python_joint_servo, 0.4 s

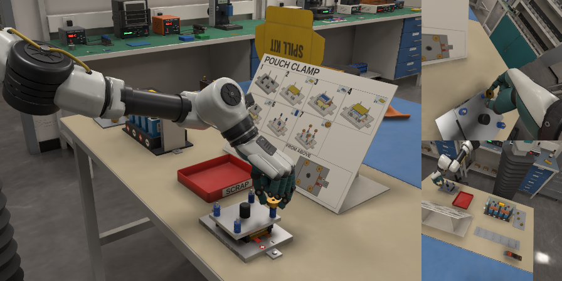R joints -5 64 58 34 -54 71, 273 -801 77, 0 1 -100, 12 -99 -1, 10, tips 15 31 124, 15 68 126, 7 44 68, -10 42 60, -21 40 54. Torso joints 416. Base. Camera -400 -1070 514, 79 47 -40, 51 -86 -1
arm.servo_j([-0.087, 1.126, 1.018, 0.595, -0.949, 1.231])
arm.gripper.move(0.010)
arm.move_thumb(0.015, 0.031, 0.124)
arm.move_index(0.015, 0.068, 0.126)
arm.move_middle(0.007, 0.044, 0.068)
arm.move_ring(-0.010, 0.042, 0.060)
arm.move_little(-0.021, 0.040, 0.054)
torso.move(0.416)
base.move(0.000, 0.000, 0.000)

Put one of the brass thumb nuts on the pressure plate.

arm.servo_j([-0.079, 1.121, 1.013, 0.583, -0.944, 1.232])
arm.move_thumb(0.015, 0.030, 0.124)
arm.move_index(0.015, 0.069, 0.126)
arm.move_middle(0.007, 0.044, 0.067)
